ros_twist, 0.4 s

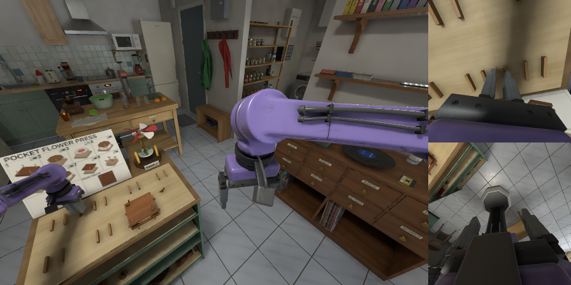R 340 -114 1227, 0 0 -100, 0 -100 0, 94. L 587 532 921, -1 0 -100, -8 100 0, 19. Camera 138 -12 1537, 81 -11 -57, -14 -99 0

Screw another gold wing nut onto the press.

right_twist: {linear: {x: 0.000, y: 0.000, z: 0.000}, angular: {x: 0.00, y: 0.00, z: 0.00}}
right_gripper: {position: 0.094}
left_twist: {linear: {x: 0.000, y: 0.017, z: -0.007}, angular: {x: 0.00, y: 0.00, z: 0.27}}
left_gripper: {position: 0.019}
